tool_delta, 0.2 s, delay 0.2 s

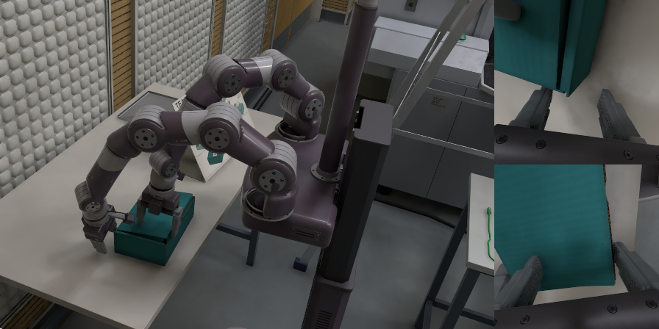R -140 1028 1185, -6 100 2, 96 7 -28, 94. L -282 1082 1170, 10 94 33, -26 34 -90, 60. Base. Camera 1125, 6 55 83, 99 -11 0

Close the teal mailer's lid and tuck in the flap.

R501502511491500500500 L500500500 B500500500
